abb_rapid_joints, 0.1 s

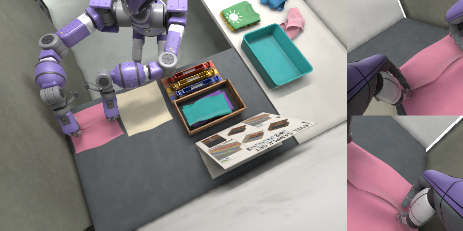R joints 129 47 -81 71 83 -61 -1, 713 -272 28, 4 -8 -100, 91 41 1, 3, tips 16 33 123, 16 59 124, 6 44 74, -10 40 65. L joints 132 -2 -85 72 55 -90 94, 634 -123 30, 3 -14 -99, -95 -32 1, 0, tips 18 -47 122, 20 -61 124, 7 -45 63, -10 -43 56. Torso joints 208. Base. Camera 915 175 933, -32 2 -95, -4 100 4
T_ROB_R: MoveAbsJ [129.4,46.8,-80.9,70.6,82.6,-61.2,-1.3], vmax, fine, tool0;
T_ROB_R: g_MoveTo 3.3;
T_ROB_R: Set_thumb [15.5,33.1,123.2];
T_ROB_R: Set_index [16.0,59.2,124.0];
T_ROB_R: Set_middle [6.4,43.7,73.6];
T_ROB_R: Set_ring [-10.1,40.0,65.1];
T_ROB_L: MoveAbsJ [132.4,-2.1,-85.1,71.9,54.8,-89.6,93.8], vmax, fine, tool0;
T_ROB_L: g_MoveTo 0.0;
T_ROB_L: Set_thumb [18.3,-46.8,122.3];
T_ROB_L: Set_index [19.8,-60.5,124.5];
T_ROB_L: Set_middle [6.6,-44.9,62.7];
T_ROB_L: Set_ring [-9.9,-43.3,55.7];
Set_torso [208.0];
Set_base [0.0,0.0,0.0];

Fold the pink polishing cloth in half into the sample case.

T_ROB_R: MoveAbsJ [128.4,47.2,-80.8,71.3,82.1,-59.9,-0.8], vmax, fine, tool0;
T_ROB_R: g_MoveTo 10.5;
T_ROB_R: Set_thumb [15.4,28.8,124.4];
T_ROB_R: Set_index [14.9,65.2,125.0];
T_ROB_R: Set_middle [6.4,43.7,74.1];
T_ROB_R: Set_ring [-10.1,40.0,65.4];
T_ROB_L: Set_thumb [17.9,-67.1,112.0];
T_ROB_L: Set_index [19.8,-37.7,114.1];
T_ROB_L: Set_middle [6.6,-44.2,63.3];
T_ROB_L: Set_ring [-9.9,-42.7,55.9];
Set_base [0.0,0.1,0.0];
